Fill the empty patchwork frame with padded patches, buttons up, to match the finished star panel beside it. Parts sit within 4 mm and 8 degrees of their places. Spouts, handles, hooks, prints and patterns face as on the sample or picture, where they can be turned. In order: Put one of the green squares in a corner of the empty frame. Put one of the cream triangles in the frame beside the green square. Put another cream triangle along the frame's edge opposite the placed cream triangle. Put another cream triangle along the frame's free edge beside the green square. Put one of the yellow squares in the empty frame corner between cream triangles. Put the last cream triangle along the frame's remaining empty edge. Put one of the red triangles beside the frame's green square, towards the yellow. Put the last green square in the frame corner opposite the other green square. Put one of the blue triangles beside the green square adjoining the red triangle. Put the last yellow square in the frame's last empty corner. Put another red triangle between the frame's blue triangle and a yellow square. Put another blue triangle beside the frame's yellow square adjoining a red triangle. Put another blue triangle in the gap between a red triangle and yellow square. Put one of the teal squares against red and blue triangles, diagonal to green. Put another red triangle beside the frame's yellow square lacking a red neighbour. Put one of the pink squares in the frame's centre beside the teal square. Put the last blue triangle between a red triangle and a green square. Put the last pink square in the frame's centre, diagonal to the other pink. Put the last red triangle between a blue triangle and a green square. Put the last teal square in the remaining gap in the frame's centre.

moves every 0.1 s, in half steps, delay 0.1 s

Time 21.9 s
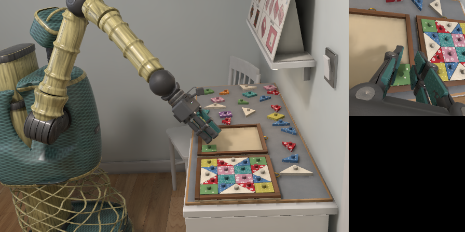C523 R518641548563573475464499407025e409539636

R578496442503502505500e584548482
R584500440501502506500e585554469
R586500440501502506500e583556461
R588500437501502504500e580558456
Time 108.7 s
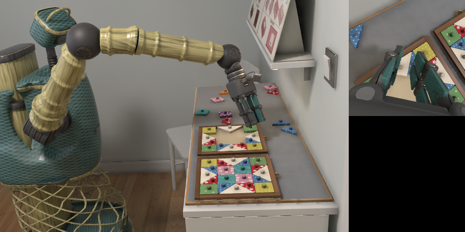C523 R556640565531587461423499437025e423562563

R567500580492466492500
R573498581494468491500e541516533
R577500578494468491500e544524526
R576504568496466491500e542528521
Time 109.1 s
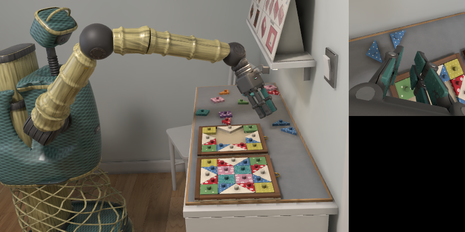C523 R571640583545583466441499419025e431564570

R569510555496470491500e538530513
R558514537496476491500
R542514519499484494500
R518506506
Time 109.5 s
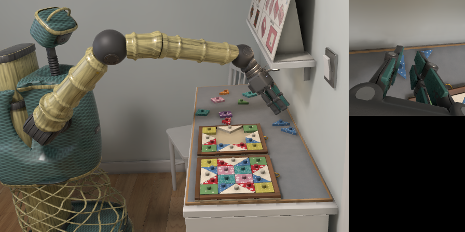C523 R585642594555579473458498409025e440571574

R502498501
hold
hold
hold
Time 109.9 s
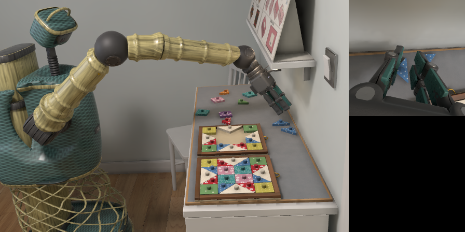C523 R586643594556579474459499409025e441572574

hold
R500500500
hold
R500500498
hold
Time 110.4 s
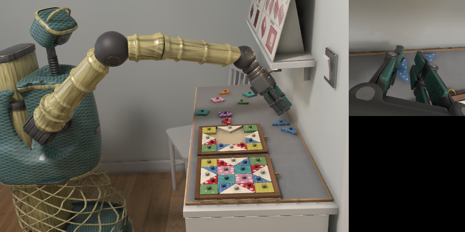C523 R586643594556579474459499409025e441572574

hold
R500522502
R500542502
R502542501
